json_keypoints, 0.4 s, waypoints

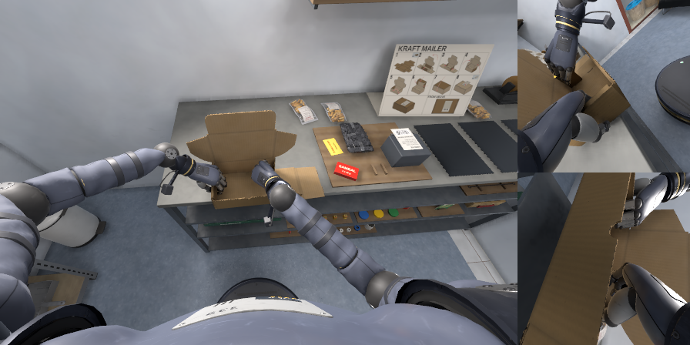R 534 -68 875, 65 -40 -65, 52 86 -1, 22, tips 15 19 124, 15 70 125, 6 43 74, -10 40 66, -21 39 60. L 491 139 840, 0 -1 -100, 6 100 -1, 3, tips 16 -46 122, 20 -65 124, 4 -63 124, -12 -62 120, -28 -63 109. Base. Head -4 56. Camera 121 -4 1500, 56 -3 -83, -6 -100 0
{"right": {"points": [456.3, -20.1, 952.9, 523.3, -86.3, 875.5, 545.3, -49.9, 875.1], "thumb": [14.6, 19.3, 124.2], "index": [15.2, 70.0, 125.2], "middle": [6.4, 43.5, 73.9], "ring": [-9.9, 40.3, 65.9], "little": [-21.3, 39.0, 59.5]}, "left": {"points": [490.3, 139.7, 960.1, 491.5, 150.6, 840.0, 490.0, 127.4, 840.1], "thumb": [16.0, -45.8, 121.9], "index": [20.1, -64.7, 124.5], "middle": [3.5, -63.3, 123.6], "ring": [-12.1, -62.4, 120.4], "little": [-27.5, -63.1, 109.0]}, "base": [0.0, 0.0, 0.000], "head": [-0.063, 0.978]}

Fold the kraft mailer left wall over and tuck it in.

{"right": {"points": [424.9, -1.8, 1004.9, 497.8, -57.1, 926.6, 508.2, -40.0, 926.7], "thumb": [16.8, 38.1, 119.5], "index": [17.6, 54.1, 119.9], "middle": [6.4, 43.5, 71.4], "ring": [-9.9, 40.3, 63.4], "little": [-20.8, 39.0, 58.1]}, "left": {"points": [490.1, 139.6, 960.1, 491.3, 148.9, 840.1, 490.1, 129.0, 840.2], "thumb": [16.6, -69.3, 109.4], "index": [20.1, -48.4, 118.9], "middle": [4.5, -53.3, 118.6], "ring": [-11.6, -60.3, 119.6], "little": [-27.6, -62.8, 109.0]}, "base": [0.1, 0.0, -0.001], "head": [-0.061, 0.978]}
